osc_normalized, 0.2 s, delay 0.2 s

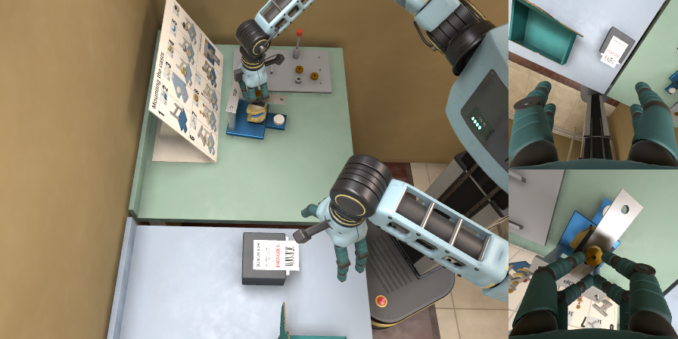R 424 -494 141, 0 0 -100, 1 100 0, 18, tips 18 -17 130, 19 18 130, -19 5 126, -19 -5 127. L 519 32 386, 0 0 -100, 0 -100 0, 112, tips 19 66 131, 19 -66 131, -19 -66 131, -19 66 131. Camera 774 197 1139, -22 -42 -88, -90 43 2

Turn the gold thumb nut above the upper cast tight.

[-0.001, -0.014, 0.001, 0.002, 0.004, -0.151, 0.94, 0.000, 0.000, 0.000, 0.000, 0.000, 0.000, 0.000, 0.000, 0.000, 0.000, 0.000, 0.000, 0.000, 0.000, 0.000, 0.000, 0.000, 0.000, -1.00, 0.000, 0.000, 0.000, 0.000, 0.000, 0.000, 0.000, 0.000, 0.000, 0.000, 0.000, 0.000]
